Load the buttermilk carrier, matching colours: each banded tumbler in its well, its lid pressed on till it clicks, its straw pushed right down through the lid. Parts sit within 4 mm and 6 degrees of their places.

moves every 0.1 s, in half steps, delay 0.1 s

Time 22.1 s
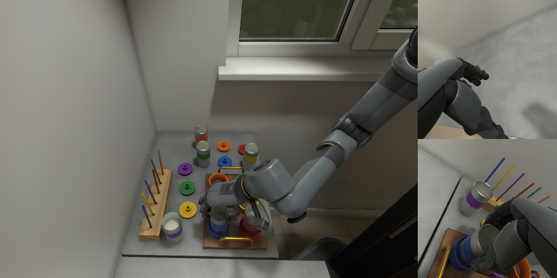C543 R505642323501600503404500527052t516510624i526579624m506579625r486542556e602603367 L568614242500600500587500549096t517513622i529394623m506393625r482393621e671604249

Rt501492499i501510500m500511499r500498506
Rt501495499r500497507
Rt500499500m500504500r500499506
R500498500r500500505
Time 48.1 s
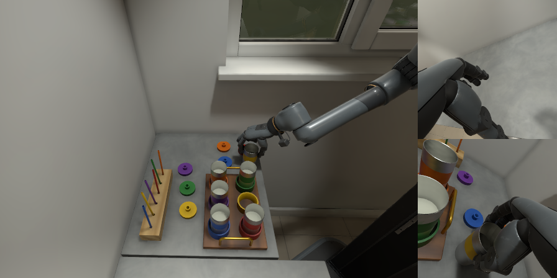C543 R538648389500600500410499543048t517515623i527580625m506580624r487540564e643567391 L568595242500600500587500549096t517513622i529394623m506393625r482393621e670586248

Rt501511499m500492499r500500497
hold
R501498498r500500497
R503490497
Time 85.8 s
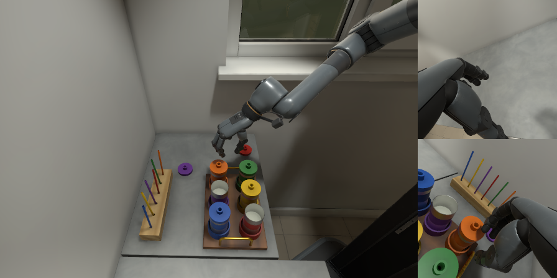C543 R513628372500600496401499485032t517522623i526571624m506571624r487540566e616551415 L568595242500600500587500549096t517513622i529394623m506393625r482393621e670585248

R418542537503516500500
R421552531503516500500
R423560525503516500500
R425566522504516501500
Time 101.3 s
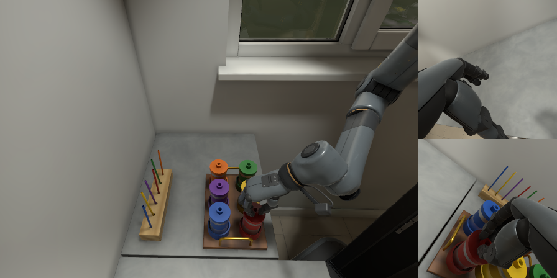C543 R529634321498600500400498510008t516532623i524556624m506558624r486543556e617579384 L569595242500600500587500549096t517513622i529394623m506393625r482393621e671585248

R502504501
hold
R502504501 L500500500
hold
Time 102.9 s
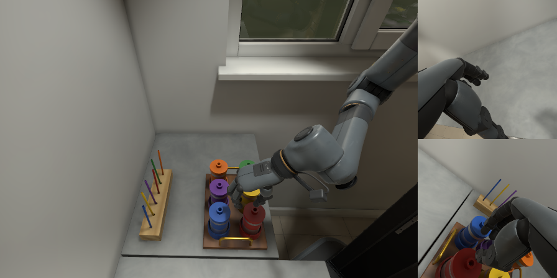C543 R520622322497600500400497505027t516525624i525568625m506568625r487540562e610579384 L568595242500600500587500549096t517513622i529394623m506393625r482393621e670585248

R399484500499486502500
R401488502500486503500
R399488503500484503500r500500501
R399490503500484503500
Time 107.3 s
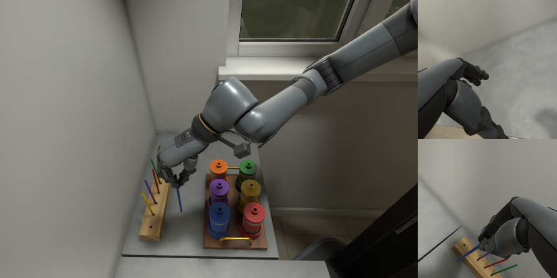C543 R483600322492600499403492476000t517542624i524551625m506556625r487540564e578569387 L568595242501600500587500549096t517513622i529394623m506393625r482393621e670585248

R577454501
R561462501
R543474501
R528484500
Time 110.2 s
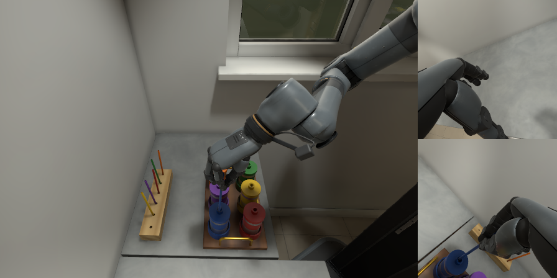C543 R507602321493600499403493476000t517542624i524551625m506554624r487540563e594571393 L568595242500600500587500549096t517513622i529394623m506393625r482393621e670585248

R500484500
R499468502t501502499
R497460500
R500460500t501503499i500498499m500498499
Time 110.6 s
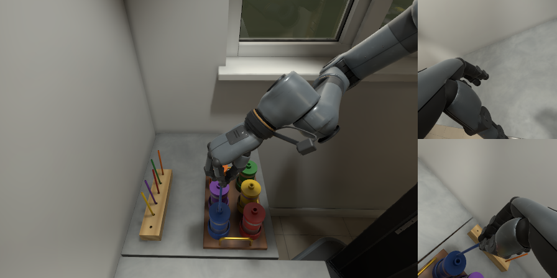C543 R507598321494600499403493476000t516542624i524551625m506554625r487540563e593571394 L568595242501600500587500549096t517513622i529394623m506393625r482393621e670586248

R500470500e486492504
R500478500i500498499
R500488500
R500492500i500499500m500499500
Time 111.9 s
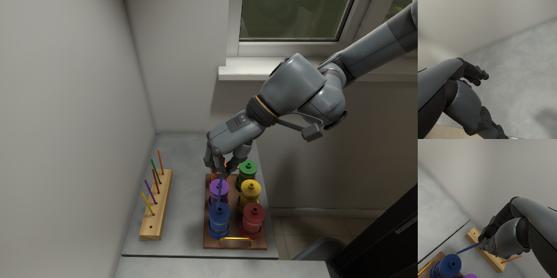C543 R507591321494600499403494476000t517543623i524550625m506554625r487540563e590570394 L568595242500600500587500549096t517513622i529394623m506393625r482393621e670585248

R500498500503500500500
R500498500503500500500
R500500500503500497500
R499500502
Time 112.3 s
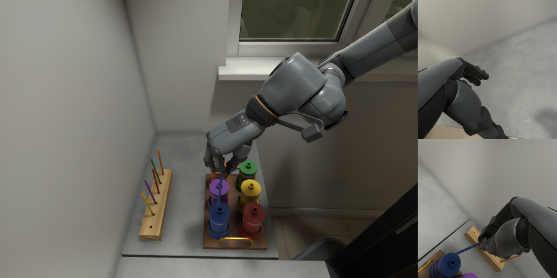C543 R507591321494600501403495475000t517543623i524550625m506554625r487540563e589570394 L568595242500600500587500549096t517513622i529394623m506393625r482393621e670585248

R499500502501500498500
R500500500503500500500
hold
hold
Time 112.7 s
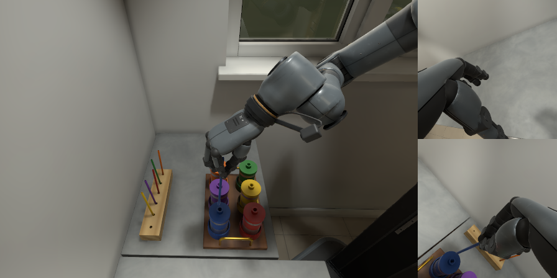C543 R507591322496600502403497475000t517543623i524550625m506554625r487540563e588569393 L568595242500600500587500549096t517513622i529394623m506393625r482393621e670585248

R500498500501500498500
hold
R500500500501500498500
hold
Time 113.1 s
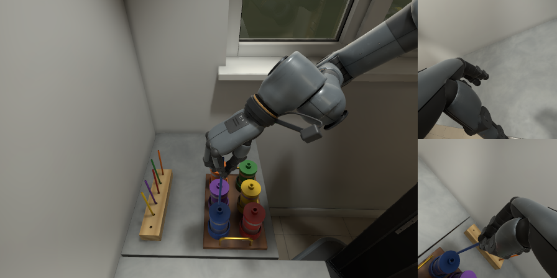C543 R507591322496600503403497475000t517543623i524550625m506554625r487540563e587569393 L568595242500600500587500549096t517513622i529394623m506393625r482393621e670585248

R500500500503500500500
hold
hold
hold
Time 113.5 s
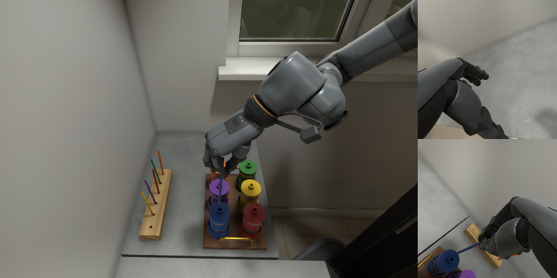C543 R506591322497600505403498475000t517543623i524550625m506554625r487540563e586569393 L568595242500600500587500549096t517513622i529394623m506393625r482393621e670585248

R502500501501500498500
hold
R499500502
hold
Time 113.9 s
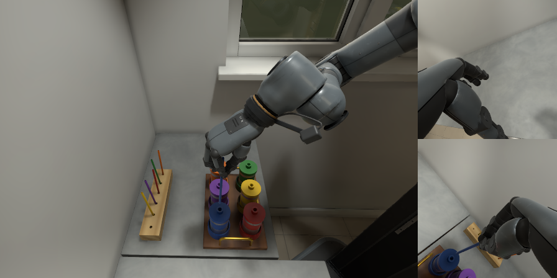C543 R507591322497600505403499475000t517543623i524550625m506554625r487540563e586569393 L568595242500600500587500549096t517513622i529394623m506393625r482393621e670585248

hold
R500498500501500498500
hold
hold
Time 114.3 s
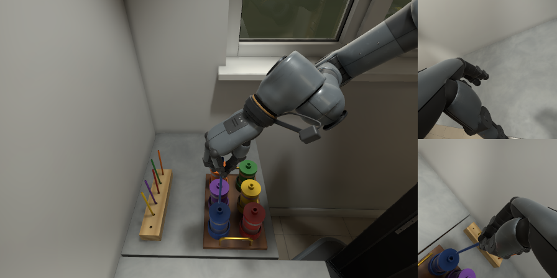C543 R506591322498600506403499475000t517543623i524550625m506554625r487540563e586569393 L568595242500600500587500549096t517513622i529394623m506393625r482393621e670585248

R500500500502500501500
hold
hold
R500500500501500498500
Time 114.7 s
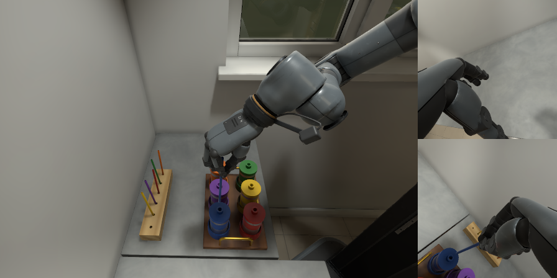C543 R506591322498600507403499475000t517543623i524550625m506554625r487540563e585569393 L568595242500600500587500549096t517513622i529394623m506393625r482393621e670585248

hold
hold
hold
hold
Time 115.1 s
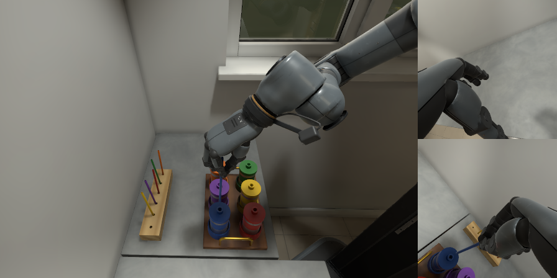C543 R506591322498600507403500475000t517543623i524550625m506554625r487540563e585569393 L568595242501600500587500549096t517513622i529394623m506393625r482393621e670585248

R500508500
R500518500
R502524501
R502526501
R500528500
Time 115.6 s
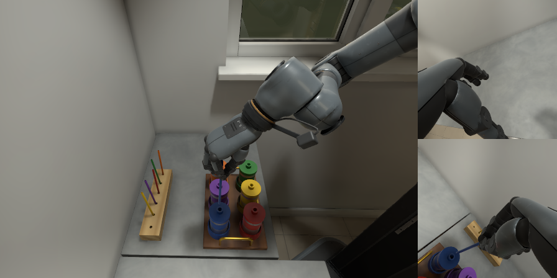C543 R506594322498600507403500475000t517543623i524550625m506554625r487540563e586569393 L568595242500600500587500549096t517513622i529394623m506393625r482393621e670585248

R500528500
R500526500
R500524500
R500522500
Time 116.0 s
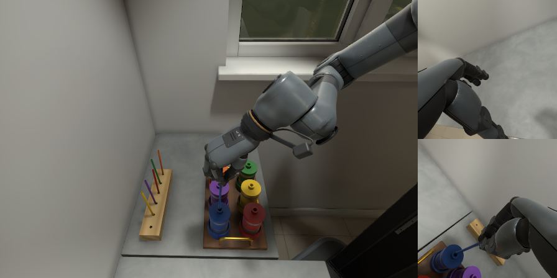C543 R506600322498600507403500475000t517543623i524550625m506554625r487540563e588570393 L568595242500600500587500549096t517513622i529394623m506393625r482393621e670585248

R500522500
R502522501
R503518500
R501510498
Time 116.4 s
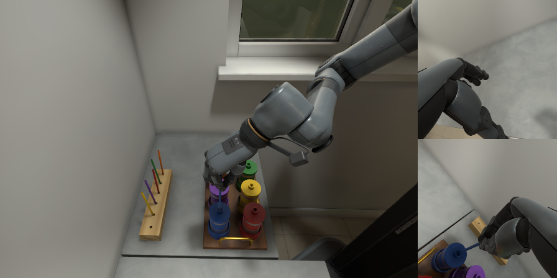C543 R506605322498600507403500475000t517543623i524550625m506554625r487540563e590571393 L568595242500600500587500549096t517513622i529394623m506393625r482393621e670585248

R500504500
hold
hold
R500518500
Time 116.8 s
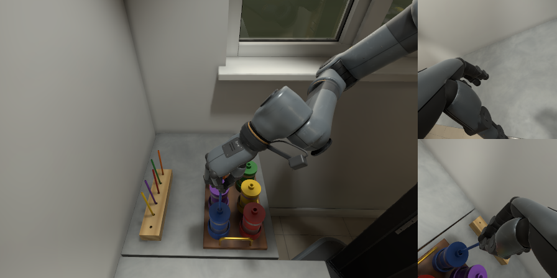C543 R507606322498600507403500475000t517543623i524550625m506554625r487540563e590571392 L568595242500600500587500549096t517513622i529394623m506393625r482393621e670585248

R500540500
R502562501
R502576501e514506496
R504578501e512506494
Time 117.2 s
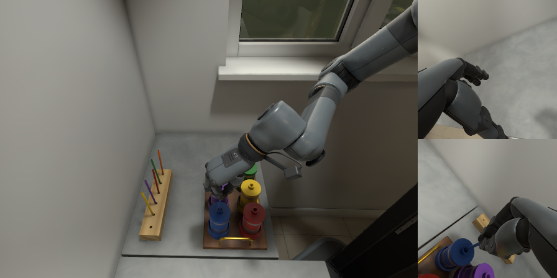C543 R507616323499600507403500475000t517543623i524550625m506554625r487540563e592572392 L568595242500600500587500549096t517513622i529394623m506393625r482393621e670585248

R503566503
R502546501
R500530500
R500514500
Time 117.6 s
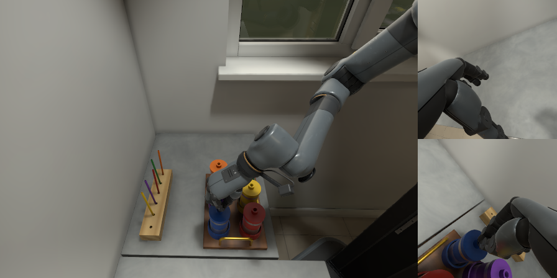C543 R507629323498600507403500475000t517543623i524550625m506554625r487540563e594574390 L568595242500600500587500549096t517513622i529394623m506393625r482393621e670585248

hold
hold
Rt500501500i500500499m500500499
Rt500496500i501506501m500503500r500500502
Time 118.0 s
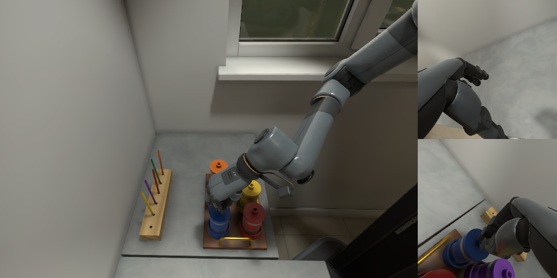C543 R507630323498600507403500475000t517543623i524550625m506554625r487540563e594574390 L568595242500600500587500549096t517513622i529394623m506393625r482393621e670585248

Rt500490500i501511501m500507500r500500503
Rt500489500i501513501m500508500r500500504
Ri501512500m500507500
Ri501508499r500500501
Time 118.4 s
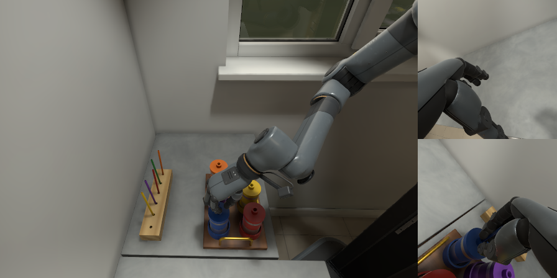C543 R507630323498600507403500475010t517534623i525560625m506561624r487540566e595574390 L568595242500600500587500549096t517513622i529394623m506393625r482393621e670585248

Rm500503500
Rt500499500
R497500497i500498500m500499500
R493500496
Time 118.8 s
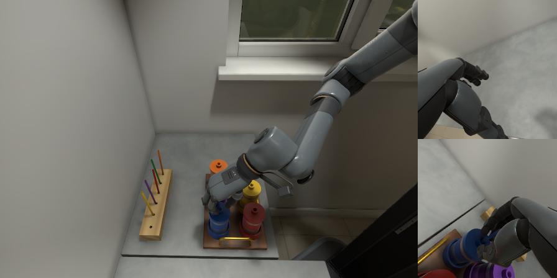C543 R507630323498600507403500475017t517531623i525566624m506565624r487540567e595574390 L568595242500600500587500549096t517513622i529394623m506393625r482393621e670585248

R493500496i500497500
hold
hold
hold
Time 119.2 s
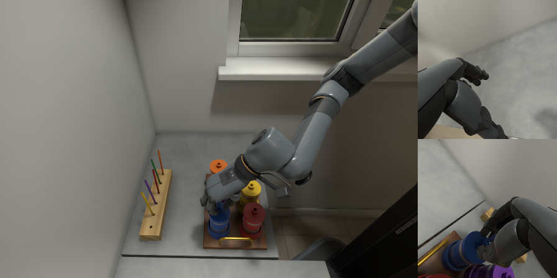C543 R506630322498600507403500475015t517531623i525563624m506563625r487540567e593574389 L568595242501600500587500549096t517513622i529394623m506393625r482393621e670585248

Rt500504500i500497501m500495500
hold
Rt500504500i500496500m500495500
Rt500504500i499494500m500495500
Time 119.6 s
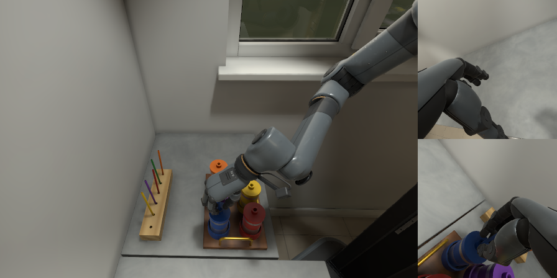C543 R506630322498600507403500475009t517534623i525561625m506559625r487540567e593574389 L568595242500600500587500549096t517513622i529394623m506393625r482393621e670585248

Rt500504500i499494500m500495500
Rt500504500i499495500m500495500
Rt500504500i500495500m500496500
Rt500504500
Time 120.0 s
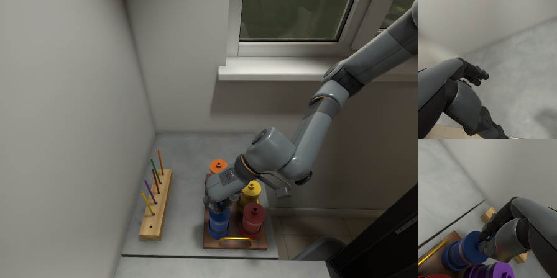C543 R506630322498600507403500475000t517538623i524555625m506553625r487540567e593574389 L568595242500600500587500549096t517513622i529394623m506393625r482393621e670585248

Rt500501499i500498499m500499499
Rt500501499m500499499r500500498
Rt500503499i500497499m500497499
Rr500500497
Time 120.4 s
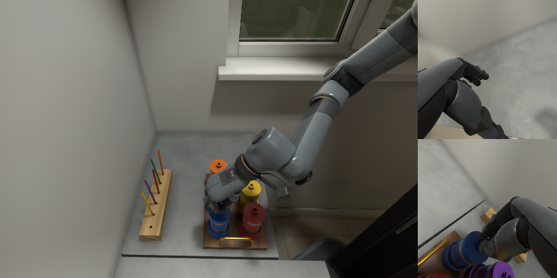C543 R506630322498600507403500475000t517539623i524553625m506552624r487540566e593574389 L568595242500600500587500549096t517513622i529394623m506393625r482393621e670585248

hold
R500496500
R502492501
R502492501
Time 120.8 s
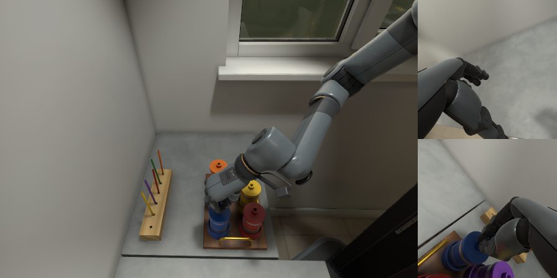C543 R506629322498600507403500475000t517540624i524552625m506551625r487540564e593574389 L568595242500600500587500549096t517513622i529394623m506393625r482393621e670585248

R502496504
R502502504
R502508501
R501508498
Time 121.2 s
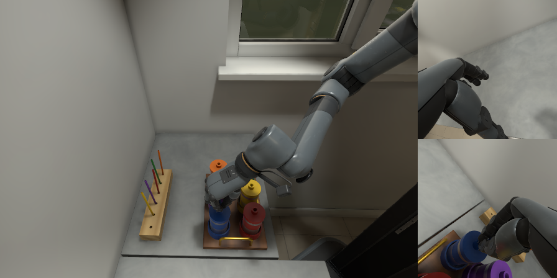C543 R506629323498600507403500475000t517540624i524552625m506551625r487540563e594574390 L568595242500600500587500549096t517513622i529394623m506393625r482393621e670585248

hold
hold
R500500500
hold
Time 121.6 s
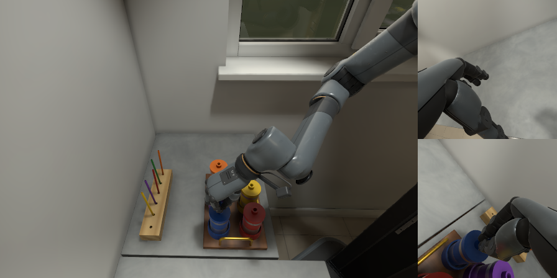C543 R506630323498600507403500475000t517540624i524552625m506551625r487540563e594574389 L568595242500600500587500549096t517513622i529394623m506393625r482393621e670585248

Rt500501500i500500499m500500499
R500502500t500496500i501507501m500506500r500500501
Rt500489500i501512501m500513500r500500503
R500502500t500487500i501512501m500513500
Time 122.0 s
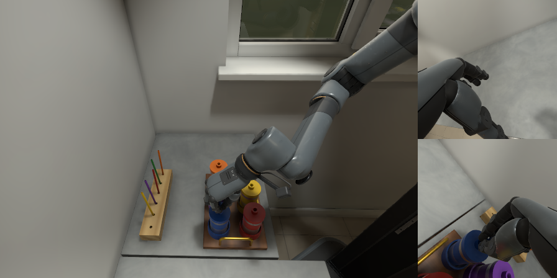C543 R506630323498600507403500475000t517538624i524555625m506554624r487540564e594574389 L568595242500600500587500549096t517513622i529394623m506393625r482393621e670585248

R500502500t500490500i501511499m500512500
R500502500i501506499m500506500
R500492500
R500472500
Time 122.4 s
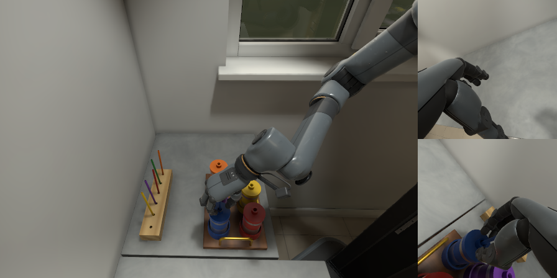C543 R506631323498600507403500475024t517527624i525567625m506567624r487540566e594574389 L568595242500600500587500549096t517513622i529394623m506393625r482393621e670585248

R500454500
R500440500
R490438515
R471444538499500502500
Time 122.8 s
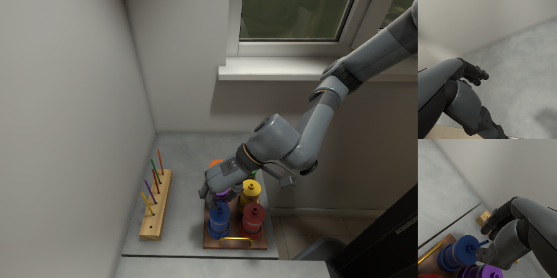C543 R506620323498600507403500475024t517527624i525567625m506567624r487540566e593573391 L568595242500600500587500549096t517513622i529394623m506393625r482393621e670585248

R447458552496500502500e477472528
R423478556496500502500
R406498549496500502500
R398512536495500503500
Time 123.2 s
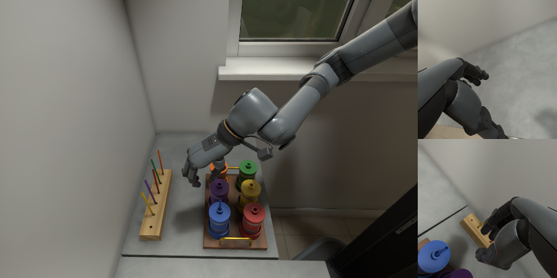C543 R493613334497600505403498475024t517527624i525567625m506567624r487540566e588568396 L568595242500600500587500549096t517513622i529394623m506393625r482393621e671585248

R395520525495500503500
R395524518495500503500
R396524513496500505500
R400524512496500505500
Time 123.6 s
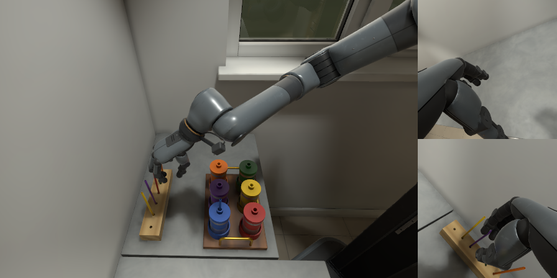C543 R470617339496600501403496475024t517527624i525567625m506567624r487540566e576566390 L568595242500600500587500549096t517513622i529394623m506393625r482393621e671585248

R417522510
R441516506
R466510503499502502500
R489504501
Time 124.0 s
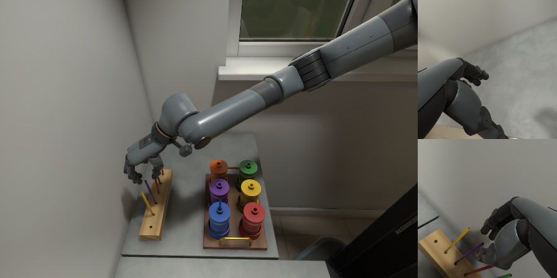C543 R454621341495600499403495475024t517527624i525567625m506567624r487540566e564563381 L568595242501600500587500549096t517513622i529394623m506393625r482393621e671585248

hold
hold
R500500500
R498508499t500506500i500495500m500495500
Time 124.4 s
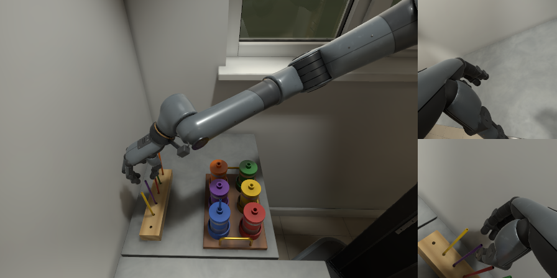C543 R453621341494600499403494476024t517527624i525567625m506567624r487540566e563563379 L568595242500600500587500549096t517513622i529394623m506393625r482393621e671585248

R500520500500498503500
R502530501m500495500
R503538503t500505500i500495500m500495500
R503538503t500504500i500495500m500495500
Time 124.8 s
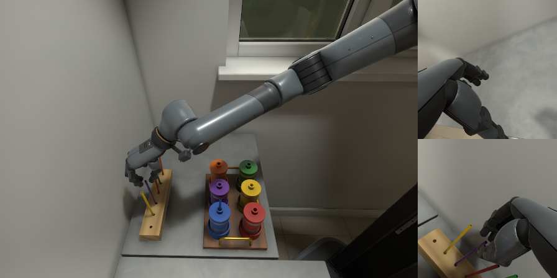C543 R453626341493600499403493475014t517532624i525563625m506562624r487540566e563564378 L568595242500600500587500549096t517513622i529394623m506393625r482393621e670585248

R503534503t500504500i500495500m500495500
R502522501t500504500i500495500m500495500
Rt500505500i500495500m500495500
Rt500505500i499495500m500495500
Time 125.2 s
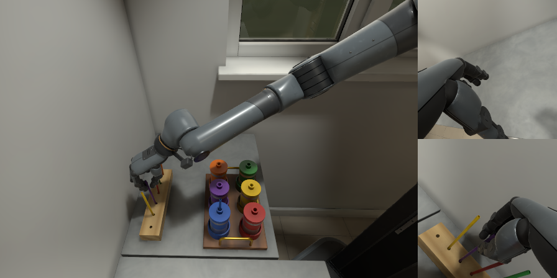C543 R454633342493600499403493475003t517537624i524557625m506556625r487540566e563565376 L568595242500600500587500549096t517513622i529394623m506393625r482393621e670585248

Rt500505500i500495500m500496500
Rt500503499i500498499m500499499
Rr500500498
Rt500504499i500497499m500497499
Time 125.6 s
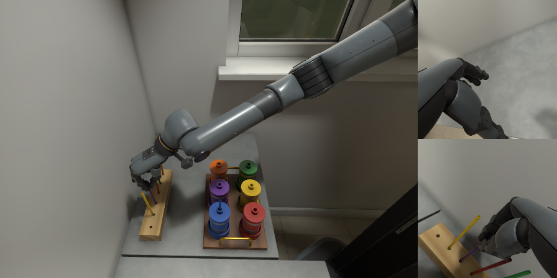C543 R454632342493600499403493475000t517540624i524553625m506553624r487540566e563565376 L568595242500600500587500549096t517513622i529394623m506393625r482393621e671585248

R502492501r500500498
R506478505r500500498
R508464506
R505452504
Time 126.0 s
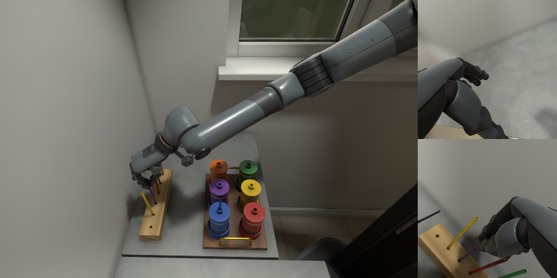C543 R454630342493600499403493475000t516541624i524552625m506552625r487540564e564565377 L568595242501600500587500549096t517513622i529394623m506393625r482393621e671585248

R509448502
R517450498500502500500
R536452501501508498500
R557444500501512498500e539502544
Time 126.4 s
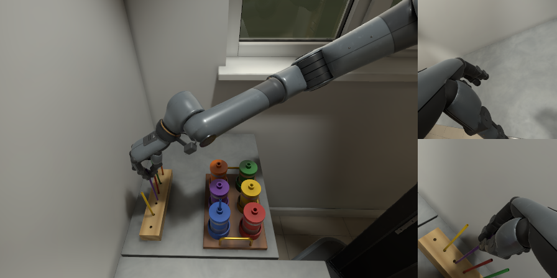C543 R457619342493600499403493477000t517541624i524552625m506551625r487540563e566564383 L568595242501600500587500549096t517513622i529394623m506393625r482393621e670585248

R572438500500516500500
R582438500498518499500
R588440500498518499500
R588442500500520497500
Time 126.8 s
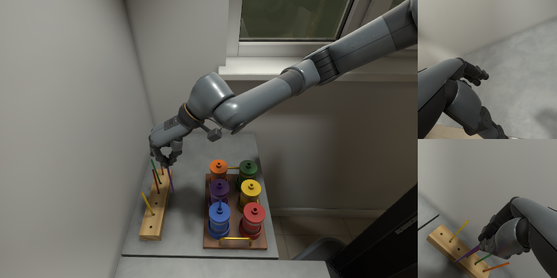C543 R473606343493600500401493489000t517541624i524551625m506551625r487540563e576565392 L568595242501600500587500549096t517513622i529394623m506393625r482393621e670586248

R590446501500520497500
R590448501501518498500
R582452500501516498500
R570460500500514497500
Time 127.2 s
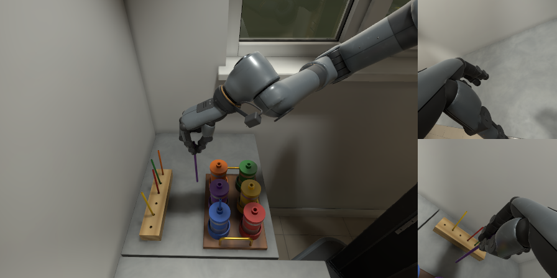C543 R492594343493600501400493503000t517541624i524551625m506551625r487540563e588566398 L568595242501600500587500549096t517513622i529394623m506393625r482393621e670586248

R554470500500510497500
R538480500501506498500
R523488501e509494508
R516492500500502500500e505494507
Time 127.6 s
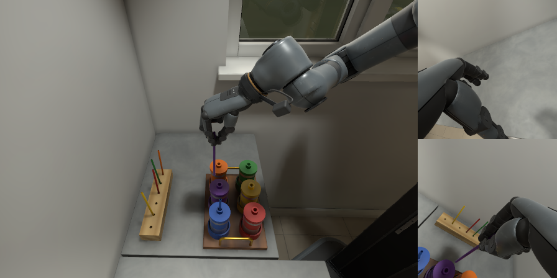C543 R503588343493600501401493509000t517541624i524551625m506551625r487540563e594567399 L568595242500600500587500549096t517513622i529394623m506393625r482393621e670586248

R510494500
R507496501
R506498499500500497500
hold
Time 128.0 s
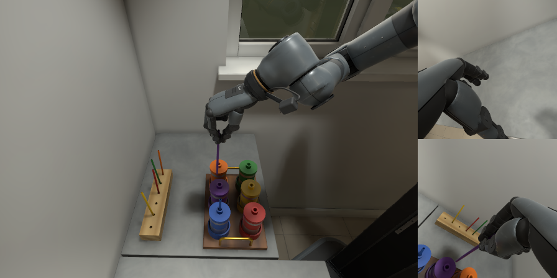C543 R505587343493600501401493510000t517541624i524551625m506551625r487540563e596566400 L568595242501600500587500549096t517513622i529394623m506393625r482393621e670585248

R500498500
R500498500
hold
hold
